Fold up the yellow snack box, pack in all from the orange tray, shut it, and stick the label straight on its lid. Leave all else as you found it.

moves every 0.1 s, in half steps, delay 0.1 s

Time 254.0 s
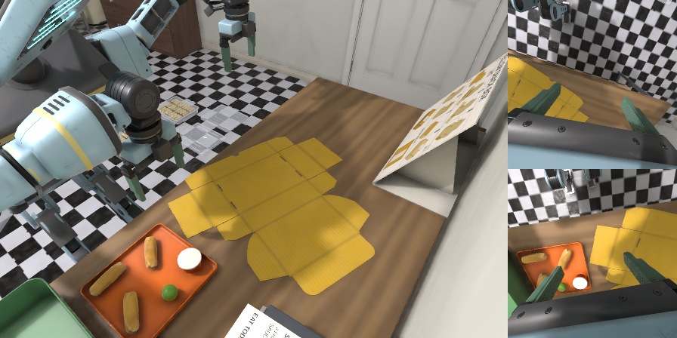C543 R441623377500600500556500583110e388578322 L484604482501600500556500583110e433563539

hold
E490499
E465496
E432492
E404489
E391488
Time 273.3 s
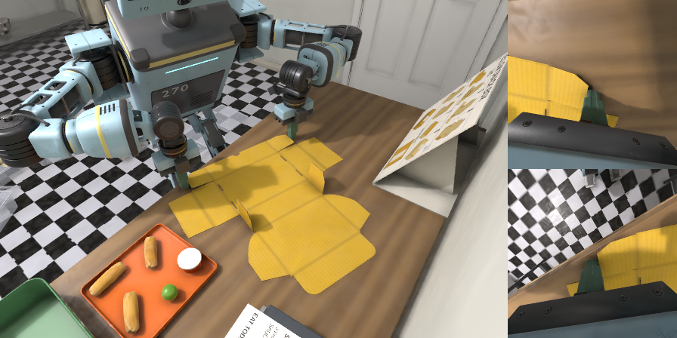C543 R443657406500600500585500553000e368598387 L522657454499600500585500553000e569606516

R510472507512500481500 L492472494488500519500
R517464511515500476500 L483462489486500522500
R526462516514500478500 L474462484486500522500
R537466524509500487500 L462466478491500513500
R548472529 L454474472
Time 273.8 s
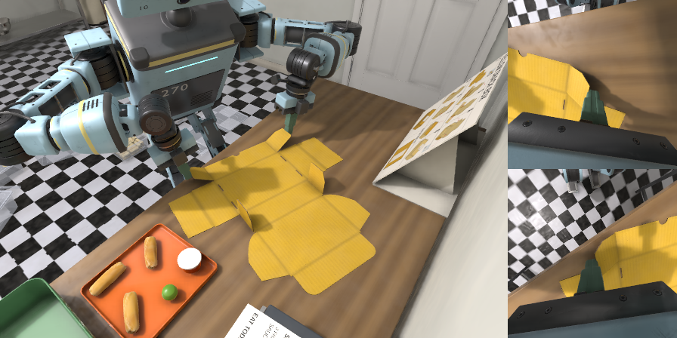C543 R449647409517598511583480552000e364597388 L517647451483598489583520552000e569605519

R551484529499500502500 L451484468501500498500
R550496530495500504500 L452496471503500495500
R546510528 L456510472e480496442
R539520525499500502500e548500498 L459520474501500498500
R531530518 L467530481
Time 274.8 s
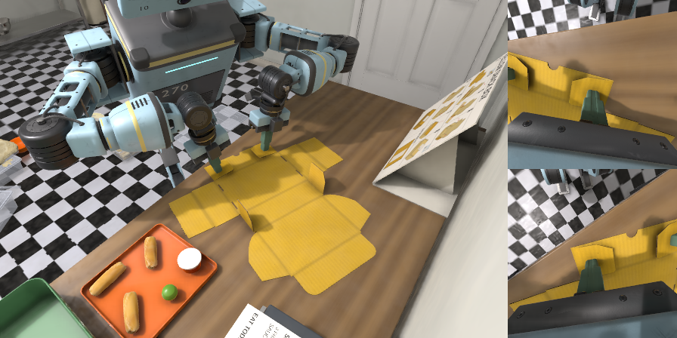C543 R465655419515599509584483552000e386600386 L500655441486599491583517553000e563608500

R489474492498500504500 L512474506504502497500
R472442481496500507500 L529442517505502494500
R452434471496500507500 L548434529504500493500
R441450470496504507500e449466503 L555446533504504493510
R455476488498528508500e462472503 L538458504497528496500
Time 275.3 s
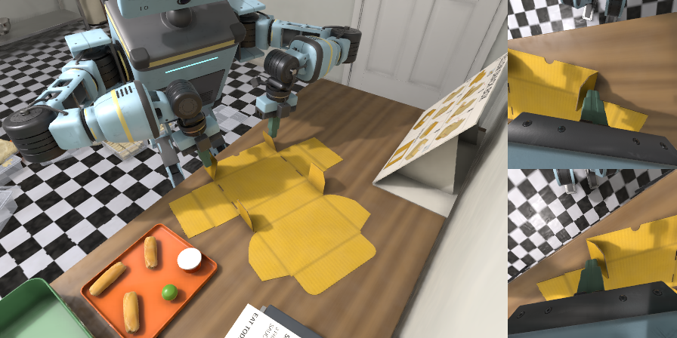C543 R458644415510599506585488552000e381594386 L508644445490599493584512552000e565603503

R471496512498554508500 L516466474491552500516
R479506523500566509500 L505472460490564502500
R480508526501568507500 L503476459488566501516
R480506526499568506500 L498484456487566500500
R480506526501568507500e507488499 L494494456487566500520e489496474
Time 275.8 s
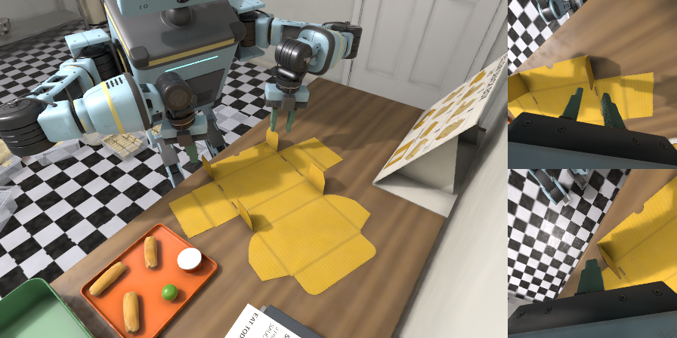C543 R450644418505600501600495501000e376590387 L512636438486599491599514502037e565600503

R483508525501568507500e512486499 L489504452485564499500e486502470
R488510523501568507500e516492499 L487510451483564498523e484512469
R501516521500568504500e521500502 L486516450483564498500
R515522519499568502500e528504499 L485520451484564496524e491508482
R523526516500568500500e532506499 L486522454484564496500e482512470
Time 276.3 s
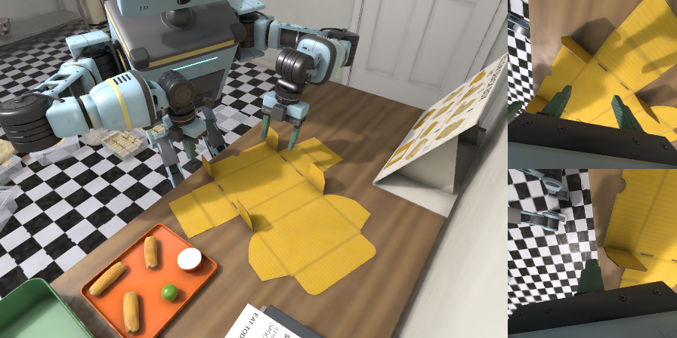C543 R448648425500600500576500435000e381588387 L508639423481597487578507437088e560602493

R524526515500564500500e531508501 L486524457486562497508e481524472
R516518508500540500500e520506501 L489548469491542500500e485532481
L492566480494520499500
L497562492
L499546497
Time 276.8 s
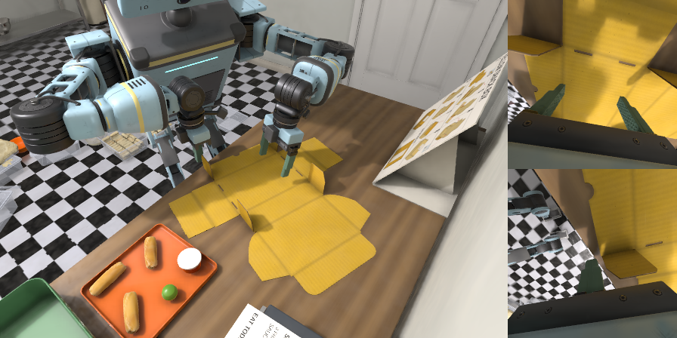C543 R452652427500600500553500415000e386590387 L506652416478597487553500415096e556610489

L500536500
L500530500
L499520502
L499520502
hold
hold
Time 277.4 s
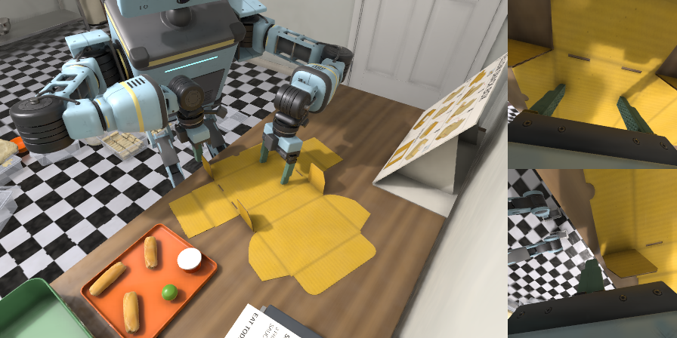C543 R451651427500600500553500415000e386590387 L506656415478597485553499415096e556612489

hold
hold
hold
R502500496
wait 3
R507500490
R513496480
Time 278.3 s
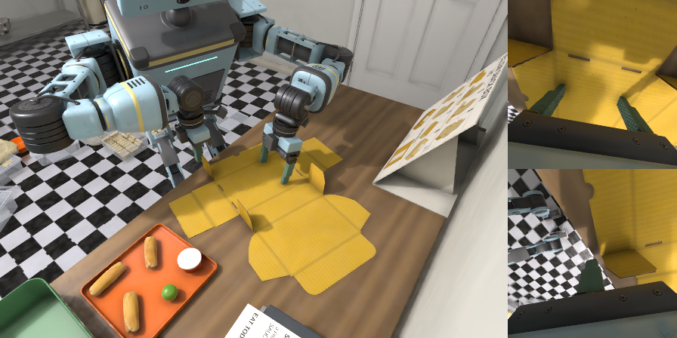C543 R452651427500600500553500415000e386590387 L506656415478597486553499415096e556612489

R514478478
R514458478
R519454472
R523458465
R528466456
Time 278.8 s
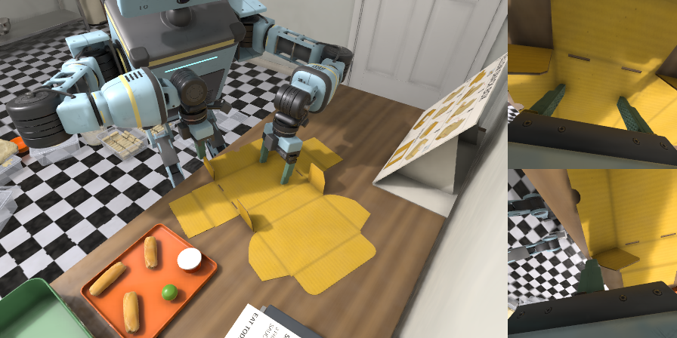C543 R456643421500600500553500415000e386587388 L506656415478597486553499415096e556612489

R530476450
R531490449
R532500447e512496502
R532512447
R534518443
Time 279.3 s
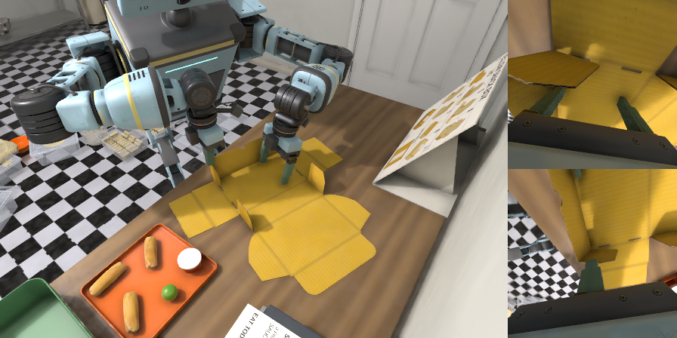C543 R464639407500600500553500415000e389585388 L506656415478597485553499415096e556612489

R541514429
R547508414
R536510401495500497500
R522512397492500494500
R525518396490500493500
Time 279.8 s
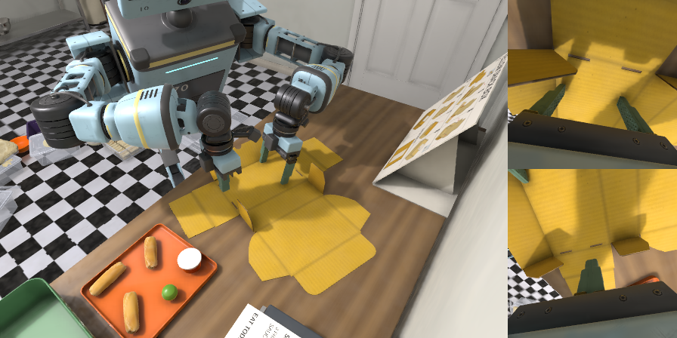C543 R475642382502600498553497415000e397589389 L506656415478597485553499415096e556612489

R538524400489500494500e538508509
R549530406489500494500
R555530416489500494500
R562532451491500495500
R566526487493500496500
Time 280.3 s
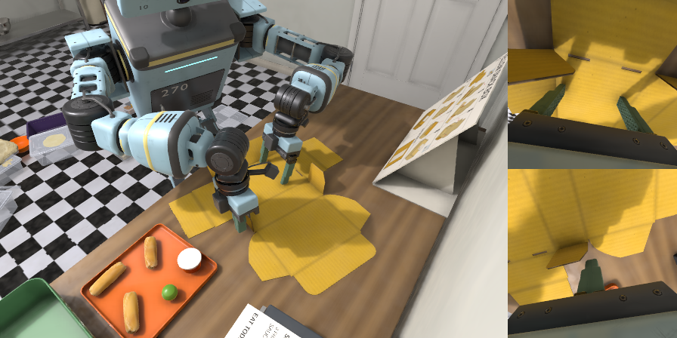C543 R486648360506599491552489415000e409592392 L506656415478597486553499415096e556612489

R540516510
R506502519
R489478521496500495500
R488458523492498494500
R483454527490500493500
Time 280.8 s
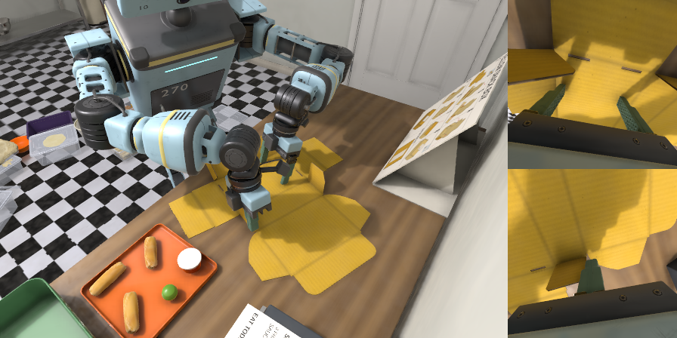C543 R491648364509599486552484416000e414593394 L506656415478597486553499415096e556612489

R480460535489500492500
R477468540485500490500
R474474545483500489500
R471486548483500489500
R471496548483500489500
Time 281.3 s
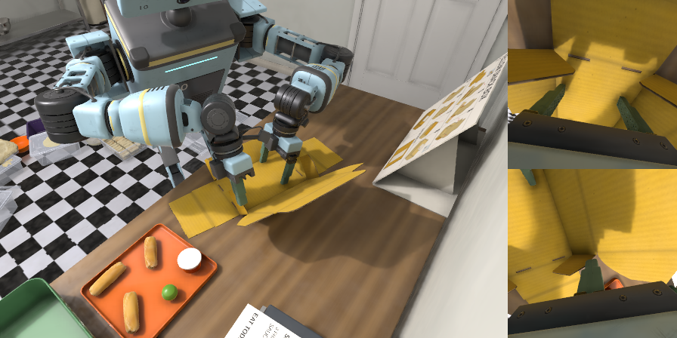C543 R484638375518594471550466420000e399586390 L506656415478597486553499415096e556612489

R470508550486500493500
R472518546489500494500
R483524529495498497500
R494524512
R499518502502500501500
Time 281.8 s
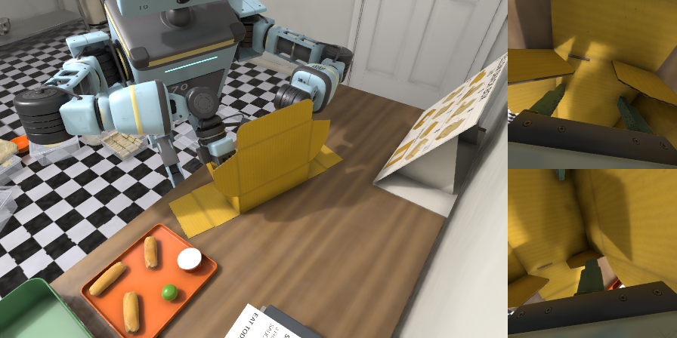C543 R478640386525589461547454425000e390585388 L506656415478597486553499415096e556612489

R501516498
hold
hold
L495484518506500492500
L492450541512500486504
L492438563511500483500e509450505
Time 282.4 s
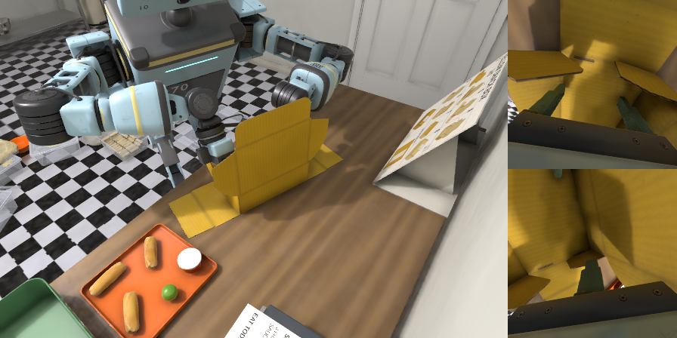C543 R478640386525589461547454425000e389585388 L505653418482598489553500415097e556611489

L498452582512500481500
L525470583513500480500
L550484569513500480500
L549488528509500487500
L533488484505500496495
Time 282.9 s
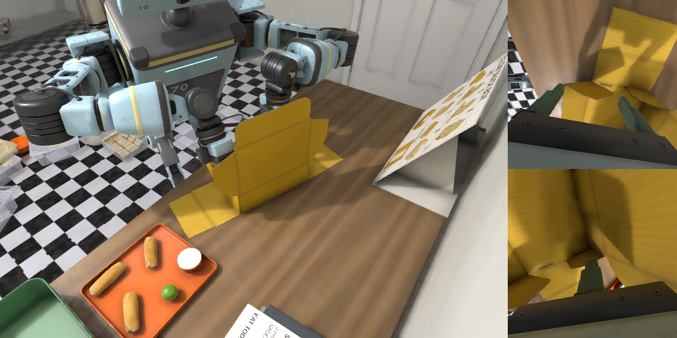C543 R478640386525589461547454425000e389585388 L510643437499600499553499415100e560601494

L523486465
L521484464502500501489
L524486463
L525492461498498499490
L522502462e491492486
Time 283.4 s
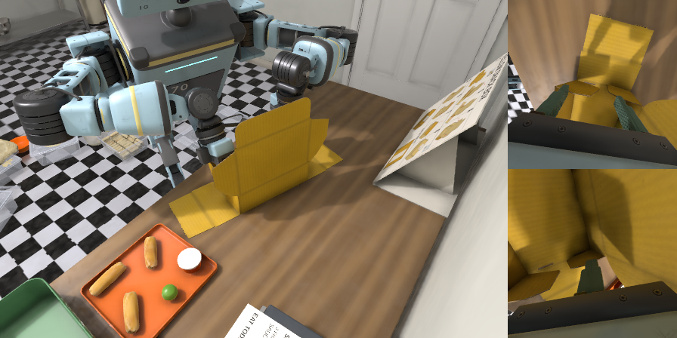C543 R478640386525589461547454425000e389585388 L518638428500600500553500415074e558599491

L518512469
L513514480
L507516490500500500486
L502518496
L501518498
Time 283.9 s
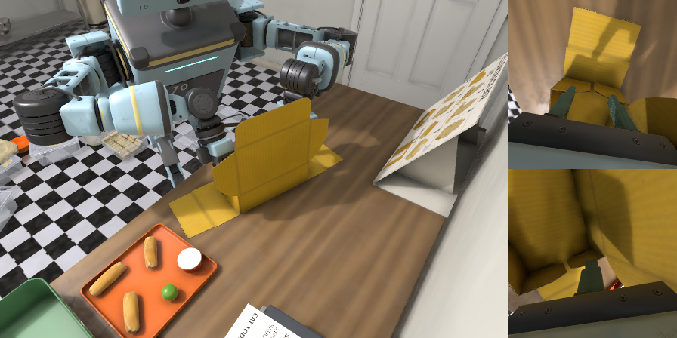C543 R478640386525589461547454425000e389585388 L521641423500600500554500416060e557599489

L500518500
hold
hold
R500500500 L500514500
R496486500503496506500e495486502 L500512500
R470482498507472517500e474478502 L500510500
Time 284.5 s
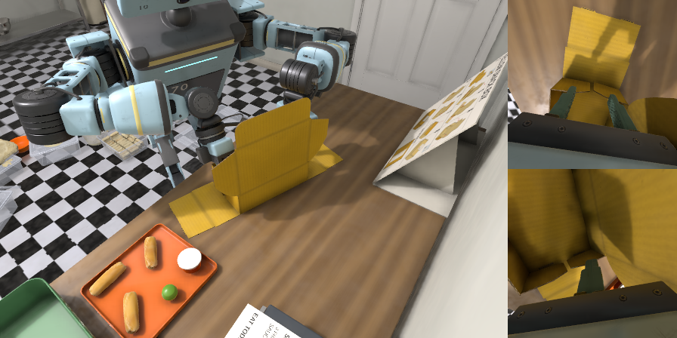C543 R477640386524589462548455425000e389585388 L521641423500600499554500416059e557599489

R443484493512448529500e453484500
R431492489514438534500
R430498486514436534500 L500510500502500501508
R436504485510432528500 L498510499
R442508481509428521500 L495510497
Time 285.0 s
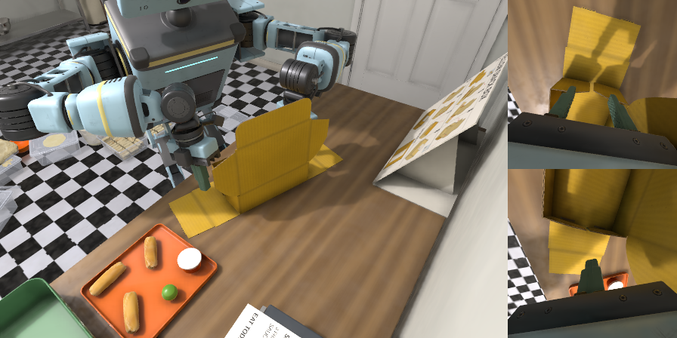C543 R461637384513597481588480457000e378582388 L521640423500600499554499416067e557599489

R443516479511428517500 L493512496
R444518478511428517500 L493512496
R446518479510428519500e474508502
R448524478510428516500
R456548481507434513500
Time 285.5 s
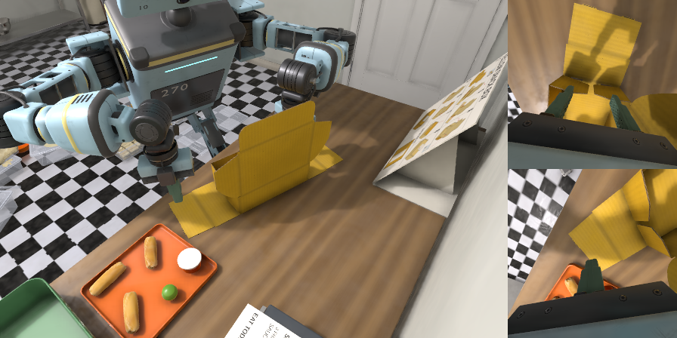C543 R445641379504600497597497523000e367586388 L519640422500600500554500416067e556599488

R465570484503446508500
R482562491501468503500
R495544497
R498534499
R500528500
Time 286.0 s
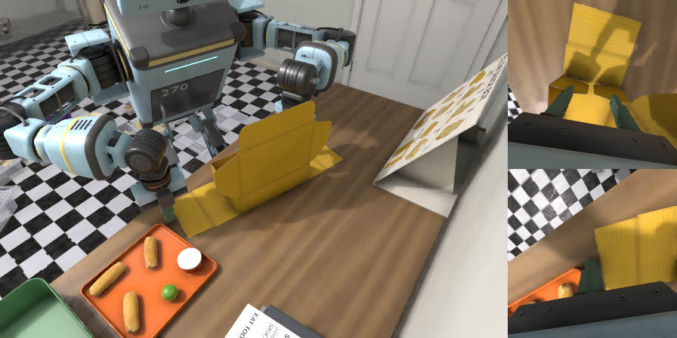C543 R439656376500600500585500553000e363594388 L519640422500600500554500416067e556599488

hold
R503510499
hold
hold
R512506499
R523504499
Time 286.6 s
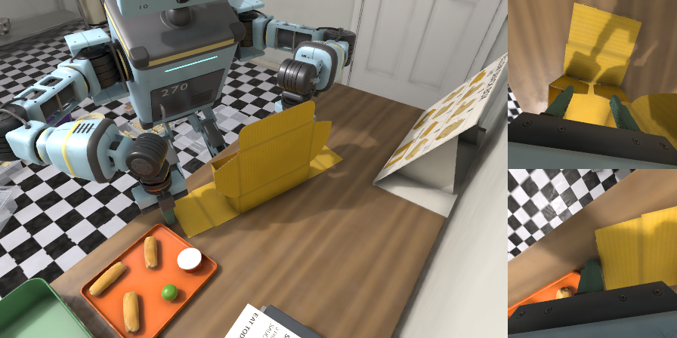C543 R439657376500600500585500553000e363595388 L519640422500600500554500416067e556599488

hold
R512500499
R509488500
R509472500e502480501
R512464504
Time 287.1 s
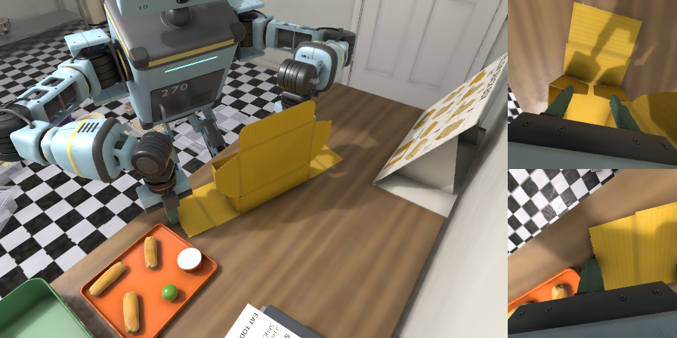C543 R442654376500600500585500553000e366593388 L519640422500600500554500416067e556599488

R516462508
R520464510
R518476509
R496522495
R475564483
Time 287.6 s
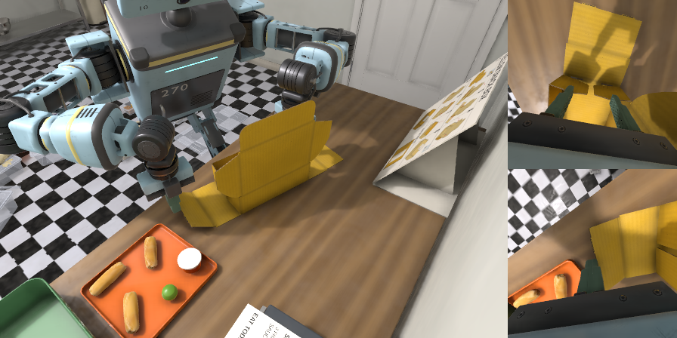C543 R444647377500600500585500553000e368590388 L519640422500600500554500416067e556599488

R483558489
R504522500501500498500
R514488503506500489500
R515470501514500478500
R519464503517500473500
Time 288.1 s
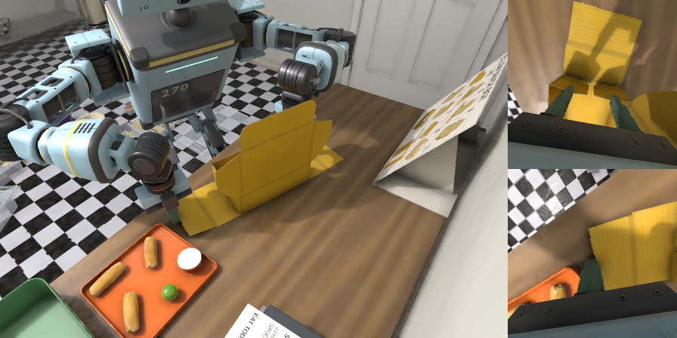C543 R443654376506600503584494553000e365594388 L519640422500600500554500416067e556599488

R526462511516500474500
R535464520513500480500e495494502
R543470525510500485500e513492498
R548486529508500489500e518500496
R545502526507500490500e521508495
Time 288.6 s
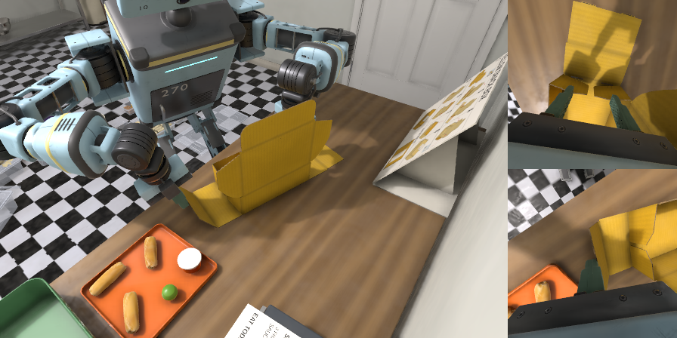C543 R451645380525596515581471551000e362594389 L519640422500600500554500416067e556599488

R527524514498500504500e525502495
R506540501489502517500
R496544498484500526500
R495542497483500529500
R497532496482500527500
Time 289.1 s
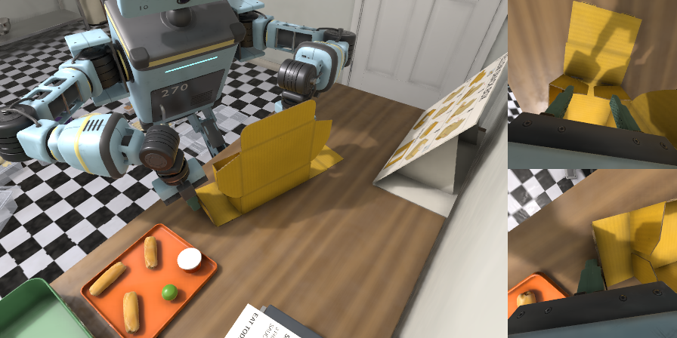C543 R455654383511599507584487553000e372594387 L519640422500600500554500416067e556599488

R499522497484500523500
R500512500491500513500
hold
hold
R510504498502498501500
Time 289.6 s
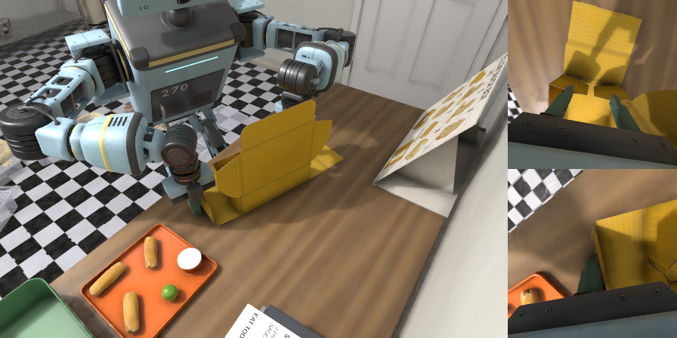C543 R455657382500600499585500553000e378593387 L519640422500600500554500416067e556599488

R519504499502496501500
hold
R510500498
R509488500
R508472502
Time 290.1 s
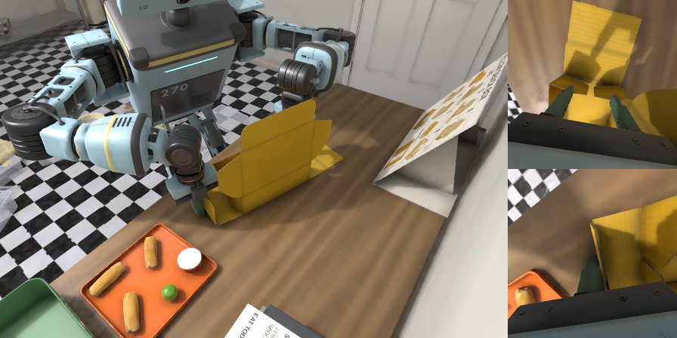C543 R457656382500600500584500554000e380593387 L519640422500600500554500416067e556599488

R511462506502500496500
R516462508505500491500
R521466511511500483500
R526468516518500473500
R531474518521500468500e473510500
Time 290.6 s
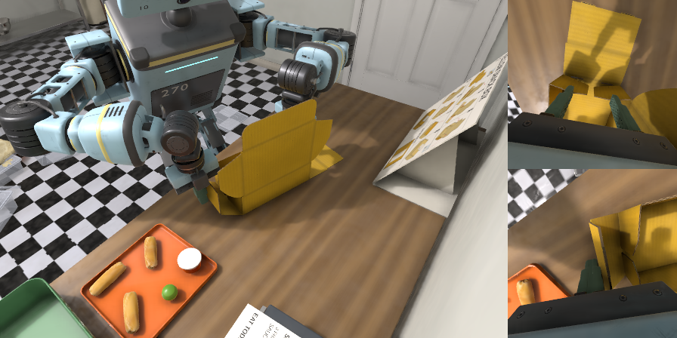C543 R461647385509599506583489554000e379591387 L519640422500600500554500416067e556599488

R538480522521500468500
R548486529517500471500
R548492529514500478500
R509500505509500487500
R466504475504502493500
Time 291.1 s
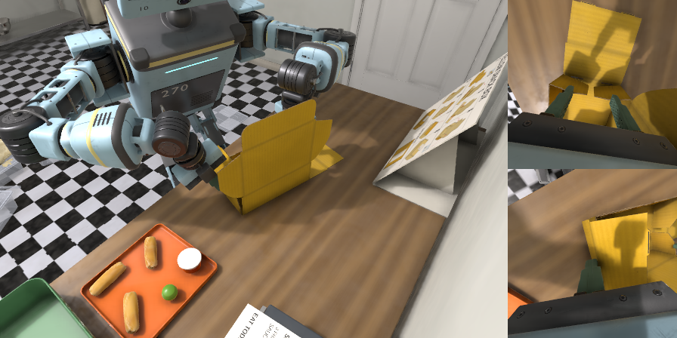C543 R471642391533592522577460550000e376595387 L519640422500600500554500416067e556599488

R443508461503502490500
R446508465502502488500
R466508478500502491500
Re485496503
hold
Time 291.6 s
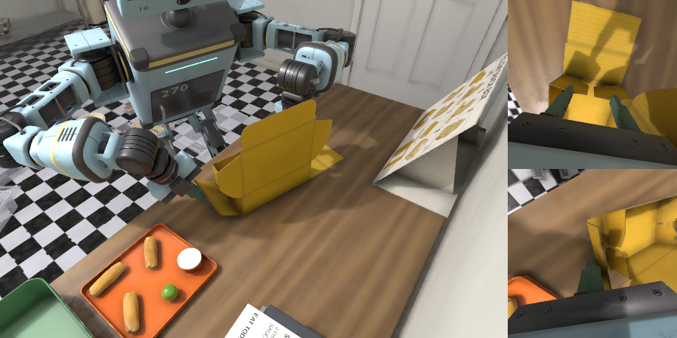C543 R459644384542588523574453548000e362599388 L519640422500600500554500416067e556599488

hold
hold
R509498505506500488528
R520496510514502473540
R527502517514504469540 L501510503
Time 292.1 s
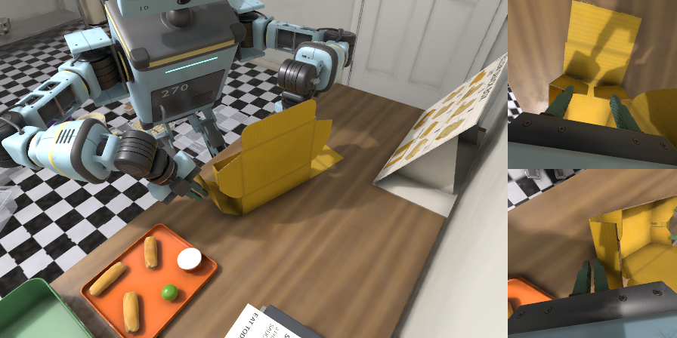C543 R461643385547584525571447546015e361599389 L519640422500600500554500416067e556599488

R537502519511506470530 L503512504501502498493
R541494521499510479500
R540486519485516490500 L503510504502500501500
R542486519475520496500
R542494519469522499494 L503510504
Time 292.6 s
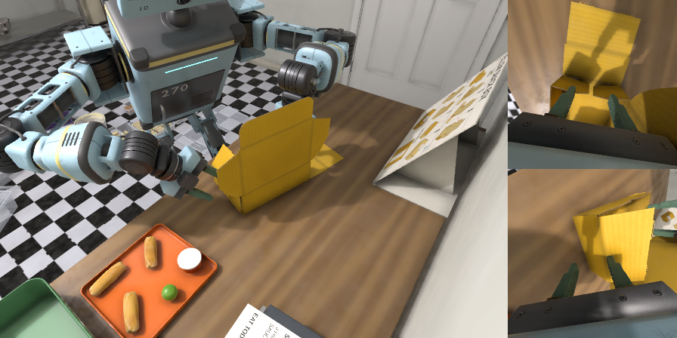C543 R471641390565574518563434541052e358604389 L520641422500600500553500415060e557599488

R538502518461520505500
R534510513458518512500e557466489
R522514505459514517500e565470491 L499508502
R509516496465510520494e559480495
R501518489468508522500e556484497
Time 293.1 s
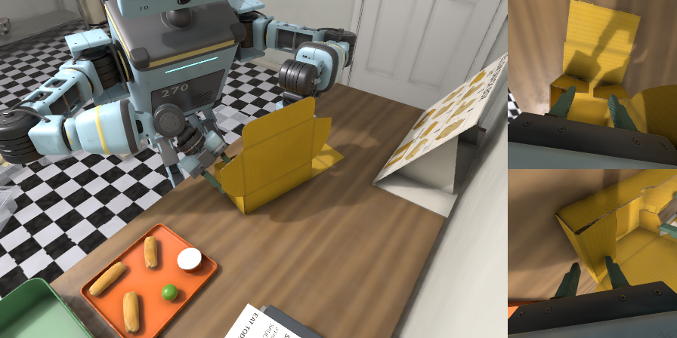C543 R479642393558579480575457550040e370595387 L520641422500600500553500415060e557599489

R499518488467506524492e553482498
R498520490470504523500e554486501
R498520490471502521490e546486502
R498520487471502521500 L499506502
R498516487475502518484
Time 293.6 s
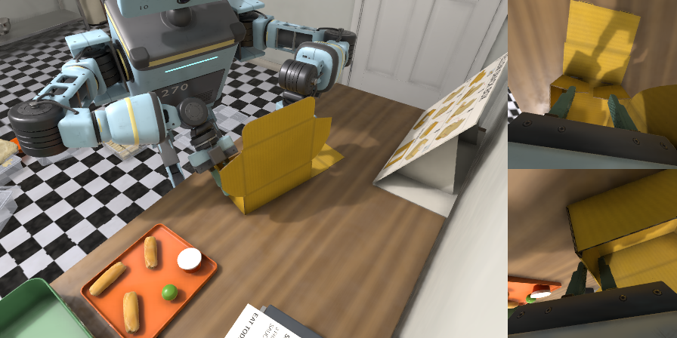C543 R478647390541579454583489555023e384591387 L520641422500600500553500415060e557599489

R497514492485500512500
R498512495 L499508502
R500514496499502502500
R500518496
R500518496500502500497
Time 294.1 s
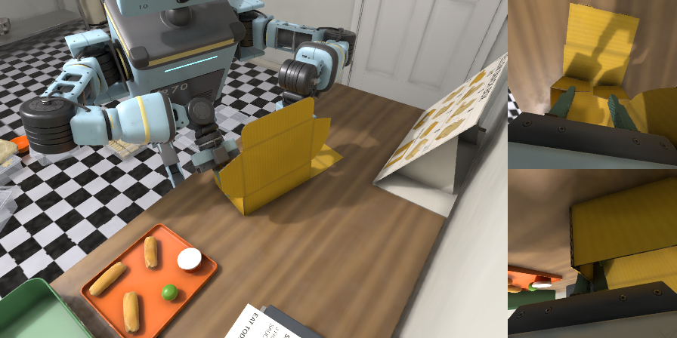C543 R478648389536576446583500556006e390590387 L520641422500600500553500415060e557599489

hold
hold
R502526496501504503507
R502536496
R501546498
